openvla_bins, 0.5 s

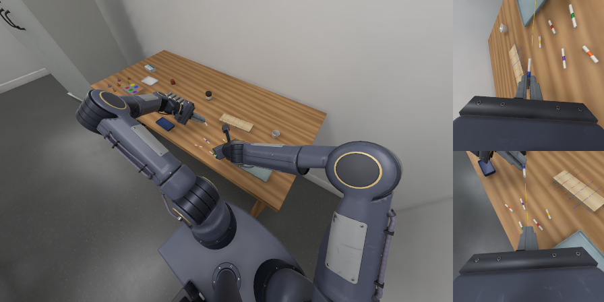R -28 -18 720, -33 -11 94, 88 -39 26, 0. L -131 -168 813, 77 24 58, -57 68 47, 6. Camera 699, 0 -56 -83

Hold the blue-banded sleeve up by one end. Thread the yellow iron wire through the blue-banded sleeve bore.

121 118 133 128 128 128 0 128 128 128 128 128 128 14
